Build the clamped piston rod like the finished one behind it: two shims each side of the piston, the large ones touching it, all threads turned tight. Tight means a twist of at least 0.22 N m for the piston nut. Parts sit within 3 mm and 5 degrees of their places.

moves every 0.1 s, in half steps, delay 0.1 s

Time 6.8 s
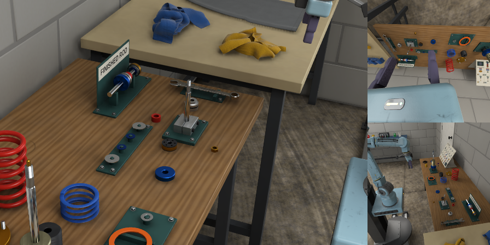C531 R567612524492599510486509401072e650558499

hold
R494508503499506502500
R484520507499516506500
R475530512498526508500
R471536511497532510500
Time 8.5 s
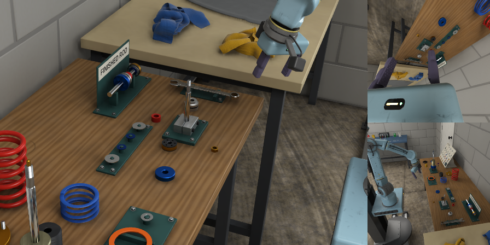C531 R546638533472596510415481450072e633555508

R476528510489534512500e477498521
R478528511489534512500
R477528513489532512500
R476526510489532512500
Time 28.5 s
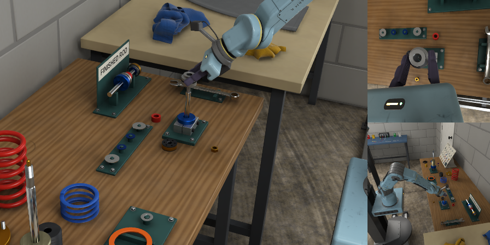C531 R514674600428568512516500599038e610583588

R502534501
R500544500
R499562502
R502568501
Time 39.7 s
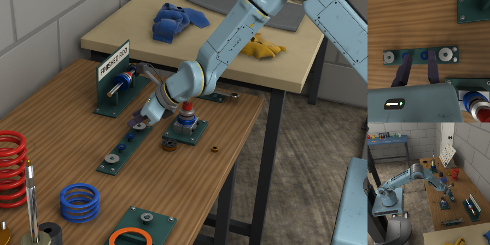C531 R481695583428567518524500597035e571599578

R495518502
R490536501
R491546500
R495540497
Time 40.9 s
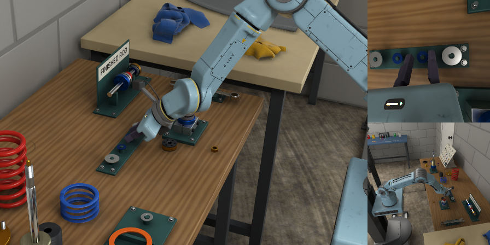C531 R479706582428567518524500597027e567609582

hold
hold
hold
hold
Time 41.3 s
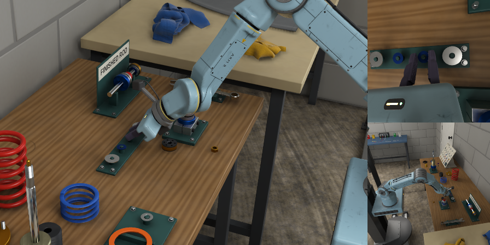C531 R479706582428567518524500597023e567609582

hold
R499492502
R501480503
R508456502
R518440501
R532424504498498499500
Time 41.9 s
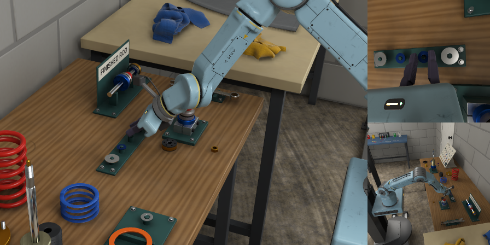C531 R480701583428567518524500597023e568605581

R545424509498496499500
R557428517500494500500
R561434522500494500500
R566442529500496500500
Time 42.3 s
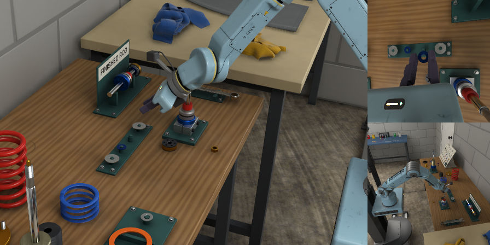C531 R489685584428567516522500598023e581591579

R569448536500496500500
R572460544500494500500
R570472547500494500500
R559482542
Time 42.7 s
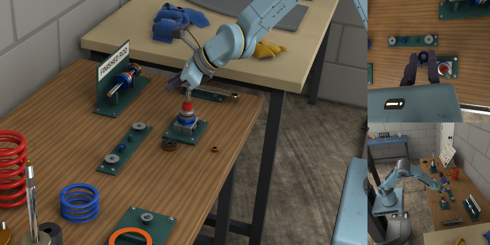C531 R504674592427567513518500598023e600582583

R544492531500498500500
R524498518
R510502508
hold
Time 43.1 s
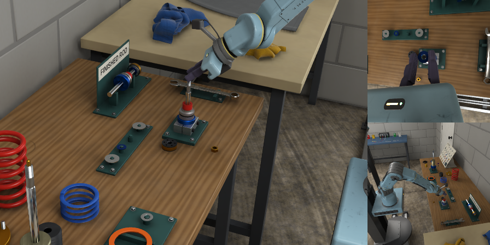C531 R515671599427567512516500599023e611581587

hold
R498502499
R498506499
R498514499
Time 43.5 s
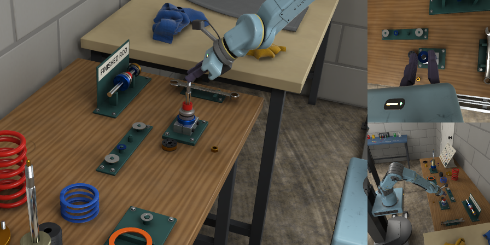C531 R514672599427567512516500599023e611582588

R499522497
R499534497e485518515
R500544500
R499534502
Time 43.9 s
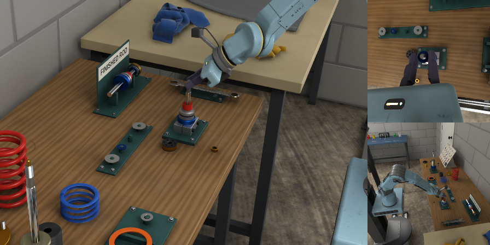C531 R514678598427567512516500599023e609584590

R500518500500500500510
R500508500
hold
hold
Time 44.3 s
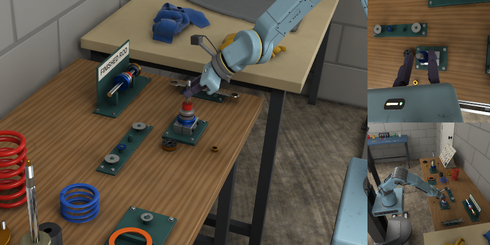C531 R514681598427567512516500599033e608588593

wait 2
R501498503
R497496505
R474488511
R448480515501498498500
R434480512501486494500
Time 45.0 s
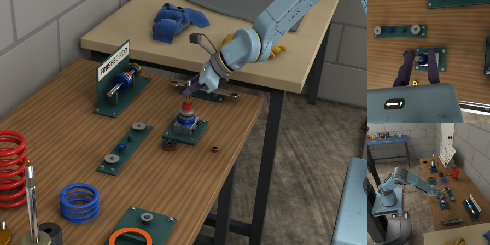C531 R512680600427567512516500599033e607588592

R435482506502472488500
R438492500503466486500
R442502493502464488513
R448514490501464489500
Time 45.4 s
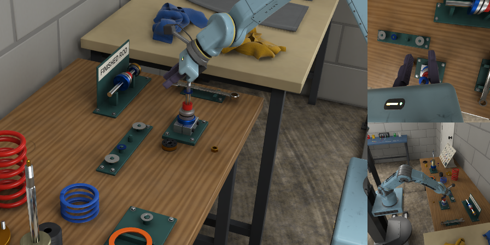C531 R498677601431572501499498600033e596590589

R456522489500464491500
R459530487501462494500
R464540487500464496500e468570533
R470548488499464497500e471578536
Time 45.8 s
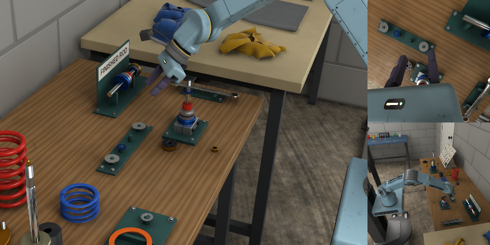C531 R488681599438577483470498595046e587600593

R476554494496464498500e471580532
R482550495497468501500
R489544496497476501500
R495524497497486501500
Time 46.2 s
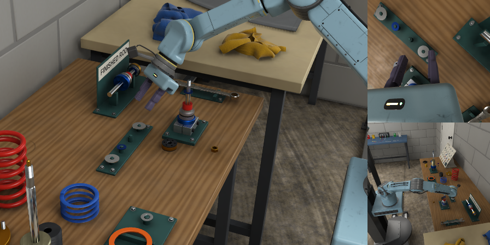C531 R482693597447577465445500583046e580619601

R498508499
R500500500
hold
R498502499
R496518495
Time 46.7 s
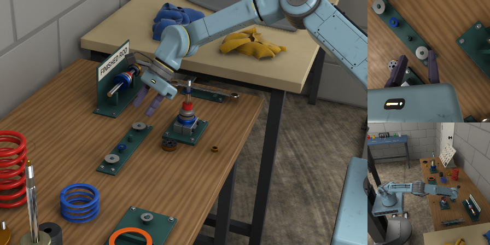C531 R481695597448576462441500581046e580621601

R493534492
R493542492
R497540494
R499532493
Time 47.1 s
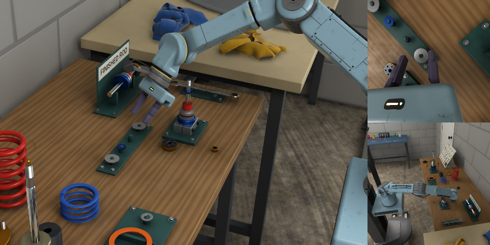C531 R480701596448577462441500581046e578625601

R502522492
R502510496
hold
R500500500
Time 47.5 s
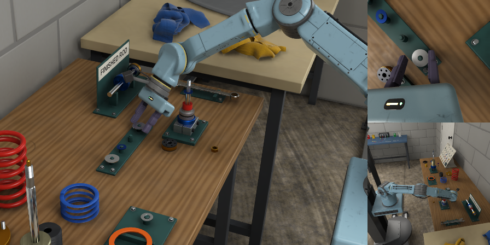C531 R480706594448576462441500581046e577628602

R500500500500500500460
R500500500500500500460
R500500500500500500460
R500500500500500500462
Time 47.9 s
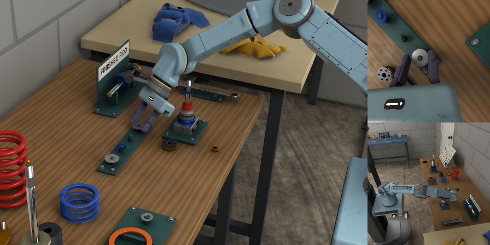C531 R480706594448576462441500581034e577628602

hold
hold
hold
hold
R500492500
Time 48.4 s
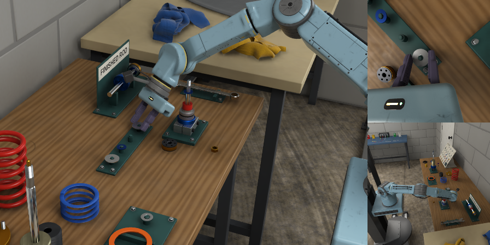C531 R480706594448576462441500581034e577628602

R500478500500502500500
R504454502501506498500
R508434502502512496500e515442485
R516426504502520496500
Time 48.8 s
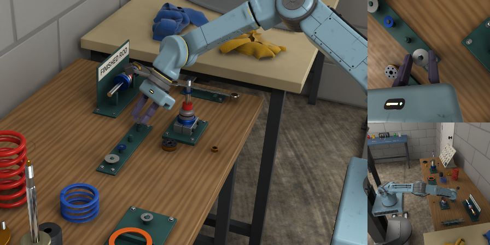C531 R481699595447577464444500583034e578623600

R524426506503530495500
R533430507503534495500
R538438505502534496500
R543450510501534498500
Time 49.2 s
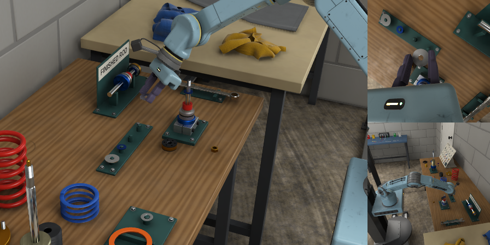C531 R487684596444580478464500593034e584604594

R547454510500534500500
R552460508502534501500
R559464509501536503500
R564472512500536504500
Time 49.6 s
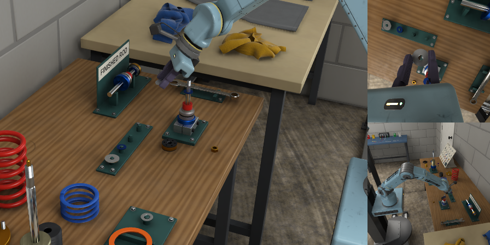C531 R498674598440579494490499599034e592588585

R568482513500532504500
R565494511500526504500
R552504508500520504500
R529506505499512502500
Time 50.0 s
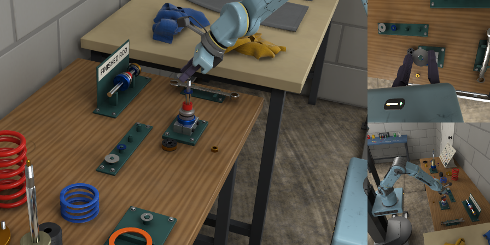C531 R512671600437577508513500599034e602578579

R509502500
R500500500500500500500
R500500500
hold
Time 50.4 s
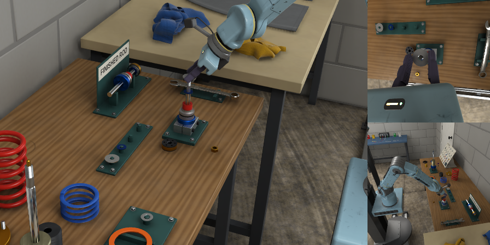C531 R514672600437577510516500599034e604577579

hold
R498504499
R498508499
R499514497
R500522496
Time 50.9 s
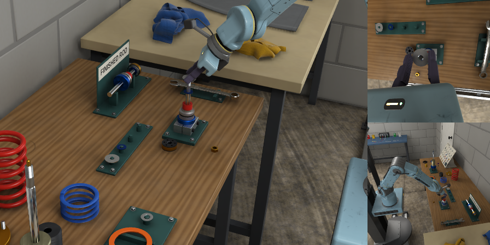C531 R514672600437577510516500599034e604577579

R499534497
R499540502
R502532501
R500518500500500500510
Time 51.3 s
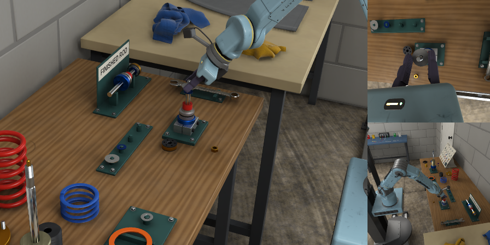C531 R514679600437577510516500599034e602581583

R500508500
hold
hold
hold
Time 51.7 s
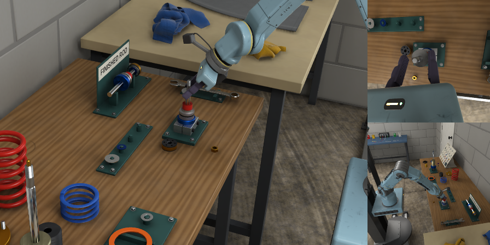C531 R514682600437577510516500599044e601583584

hold
R501498503
R504500505
R527508501
R548518492
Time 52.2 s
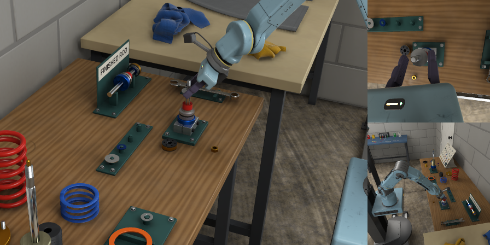C531 R515682601437577510516500599044e601583584

R554524477501500503500e531500515
R540526456502500505506e515502510
R512530441502500505500e489510508
R481534439502500505500e460520503
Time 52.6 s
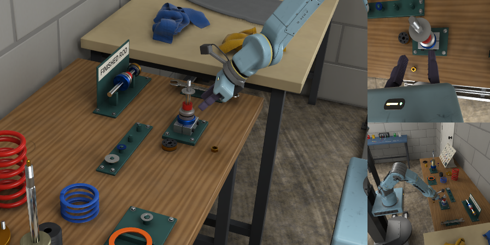C531 R525688592434575511516500599050e606584588

R446538445501500507500
R424538456501500507500
R425530475501500507500
R439520487
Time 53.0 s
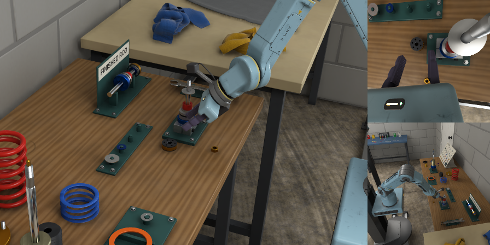C531 R510696582431571511516500599050e591592588

R467508498
hold
hold
hold
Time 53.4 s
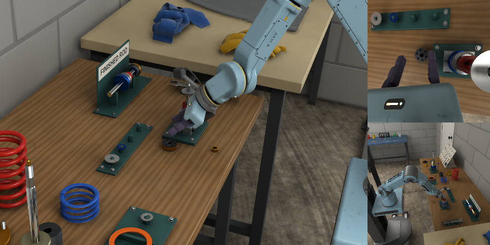C531 R506697582430571511516500599050e587594588

R494518499
R489536499
R489544499
R495538497
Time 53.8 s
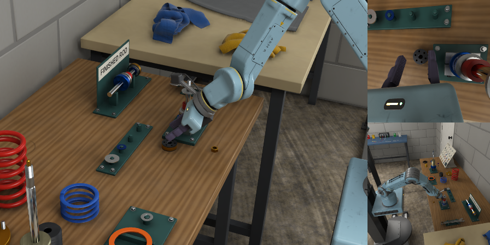C531 R505702582430571511516500599050e585597590

R496532495
R498522495
R500512496
hold
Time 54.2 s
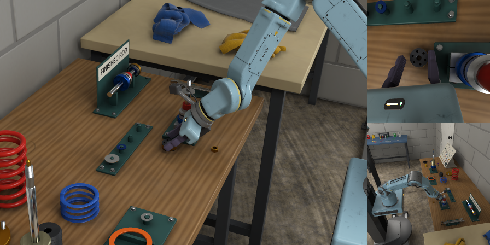C531 R504708581430571511516500599050e582604592

R500500500500500500460
R500500500500500500460
R500500500500500500460
R500500500500500500460
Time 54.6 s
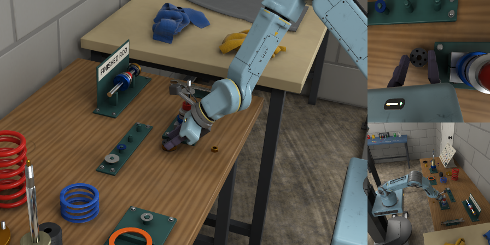C531 R504708581430571511516500599039e582604592

hold
hold
hold
hold
R501474498
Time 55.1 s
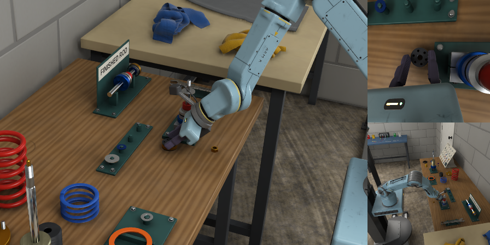C531 R504708581430571511516500599038e582604592

R504444497
R512418495e533426461
R517408498e544420453
R520402502e554420452
